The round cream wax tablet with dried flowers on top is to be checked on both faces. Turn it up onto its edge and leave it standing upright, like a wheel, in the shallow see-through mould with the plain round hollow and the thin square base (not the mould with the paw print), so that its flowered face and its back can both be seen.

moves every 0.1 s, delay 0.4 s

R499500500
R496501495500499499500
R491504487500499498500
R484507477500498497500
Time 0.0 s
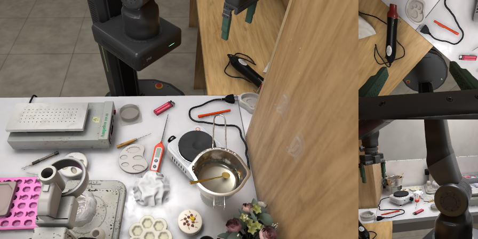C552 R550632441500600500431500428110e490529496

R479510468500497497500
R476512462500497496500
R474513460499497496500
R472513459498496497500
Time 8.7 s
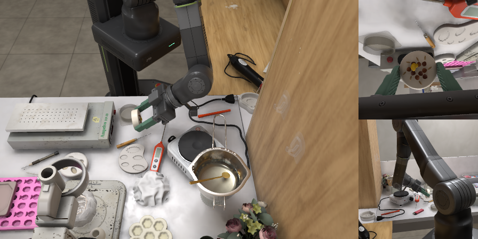C552 R473678390420560491511500401063e508563438

R495500512
R489500524
R485500531
R484503533
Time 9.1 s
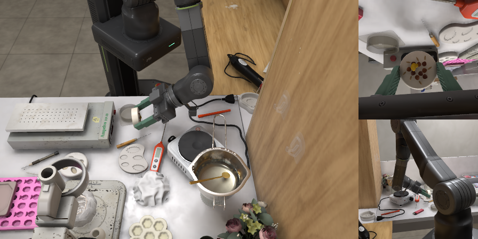C552 R472678391419558491511500401063e508564438

R486507529
R489512522
R494516513
R498517505
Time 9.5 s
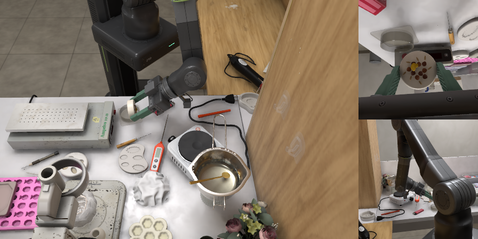C552 R467679403419558490512500401063e507560440

R499513502
R500508501500500500500
R500504501
hold
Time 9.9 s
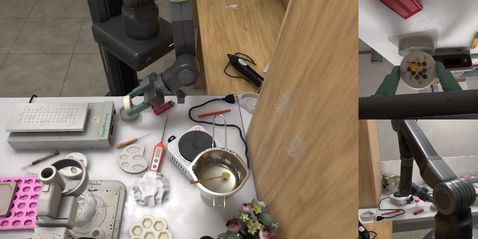C552 R464686409419558491511500401063e508564437

hold
R500500501500500500519
hold
hold
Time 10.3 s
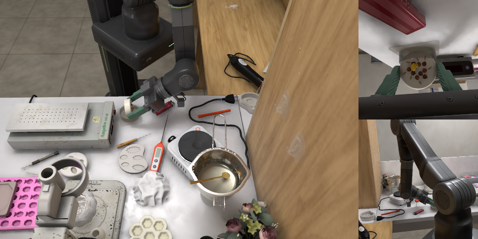C552 R464688409419558491511500401063e509566436

hold
R501498501
R506491502
R512483502
R518476503
R520471503
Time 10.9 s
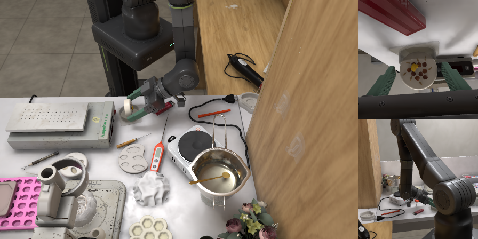C552 R464688409419558491511500401082e509566436

R519470503
R517472503
R514476503
R510480502
